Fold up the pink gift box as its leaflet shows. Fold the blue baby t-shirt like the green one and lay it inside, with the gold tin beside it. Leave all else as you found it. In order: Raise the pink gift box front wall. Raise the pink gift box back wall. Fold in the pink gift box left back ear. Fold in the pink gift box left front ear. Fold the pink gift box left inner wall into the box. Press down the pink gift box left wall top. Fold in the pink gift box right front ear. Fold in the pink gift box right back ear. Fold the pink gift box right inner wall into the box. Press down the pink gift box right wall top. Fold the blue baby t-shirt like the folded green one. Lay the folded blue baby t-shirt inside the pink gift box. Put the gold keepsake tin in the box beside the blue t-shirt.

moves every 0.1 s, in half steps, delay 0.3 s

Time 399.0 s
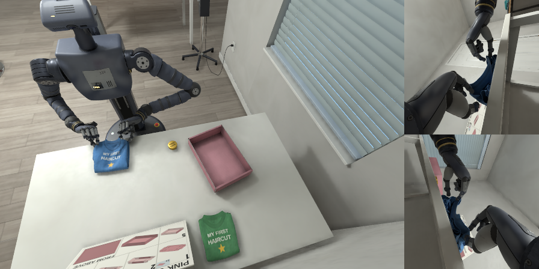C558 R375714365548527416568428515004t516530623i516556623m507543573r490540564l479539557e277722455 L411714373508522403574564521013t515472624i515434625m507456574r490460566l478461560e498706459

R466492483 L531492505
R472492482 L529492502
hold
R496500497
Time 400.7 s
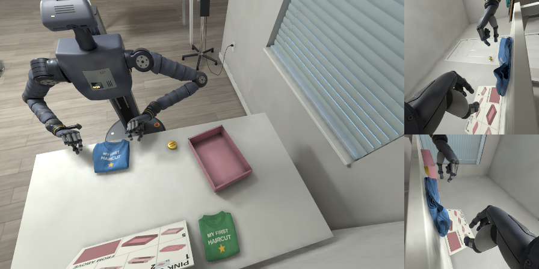C558 R362705351547533418569428511013t515527625i515566625m507544574r490540566l479539559e262713437 L427705368508528404573564524013t515472624i515434625m507456574r490460566l478461560e507689463

R500480458517502503500 L514480463515496508500
R498480459520504504500 L512482464519494513500
R498482459522506505500e482424424 L510484464520492515500
R498482459522506505500 L510484464520492515500
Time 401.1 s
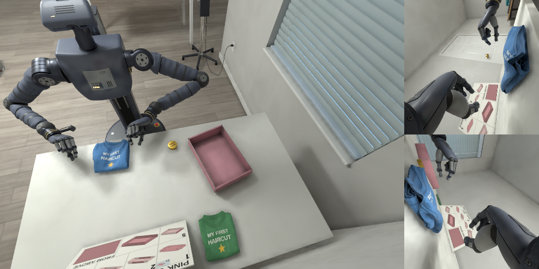C558 R363701340547542422570429504013t515527625i515566625m507544574r490540566l479539559e255703418 L430700359507538408571563531012t515472624i515434625m507456574r490460566l478461560e509685458

R497484461522504505500 L511486466521492517500
R497484464521504503500 L510486469519492518500
R496484467520504504500 L508488470518492516500
R494486472520506504500 L507490472520492515500
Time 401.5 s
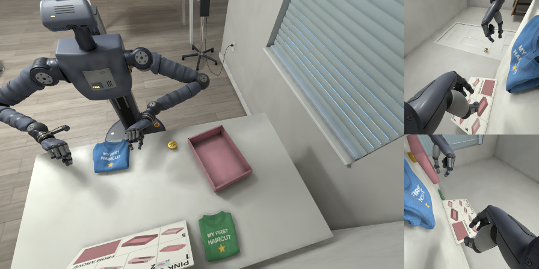C558 R362697331542555428572432490013t515527625i515566625m507544574r490540566l479539559e252688402 L432697352507551414563564544012t515472624i515434625m507456574r490460566l478461560e509682451

R492490477522506505500 L509492476521492517500
R492492484522504505500 L506494480521492517500
R490494489523504507500 L506494480522490514500
R489496492526506508500 L502496481524486513500
